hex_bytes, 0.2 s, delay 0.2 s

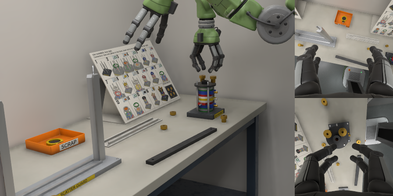R 208 287 1617, -1 100 1, 78 1 -63, 38, tips 18 -25 147, 18 29 147, -18 24 147, -18 -25 147. L -18 130 1247, -43 88 19, 40 0 92, 126, tips 18 74 147, 18 -74 147, -18 -74 147, -18 74 147. Base. Camera 478, -1 23 97, 100 5 0

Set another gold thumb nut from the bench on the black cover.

75393F9BB800800800BB4800800800800800800800800800800800800803800805800800800000800800800800800800800800800800800800800800800
